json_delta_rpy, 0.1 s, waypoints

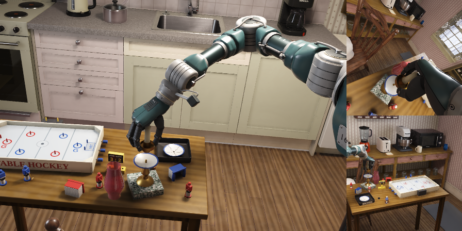R 480 -351 166, 1 0 -100, 99 15 1, 37, tips 15 21 124, 24 73 125, 7 72 125, -10 43 56, -22 41 51. Camera 743 473 770, -33 -80 -50, -94 34 7

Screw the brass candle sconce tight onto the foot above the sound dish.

{"arm": {"position": {"x": -0.4, "y": -0.4, "z": -12.1}, "rotation": {"roll": 0.0, "pitch": 0.0, "yaw": 4.5}, "grip": 0.24, "thumb": {"thumb_x": 1.7, "thumb_y": 19.6, "thumb_z": -4.9}, "index": {"index_x": -1.3, "index_y": -8.9, "index_z": -2.0}, "middle": {"middle_x": -0.2, "middle_y": -9.0, "middle_z": -3.0}, "ring": {"ring_x": -0.1, "ring_y": 0.3, "ring_z": -0.3}, "little": {"little_x": 0.5, "little_y": 0.0, "little_z": 0.0}}}
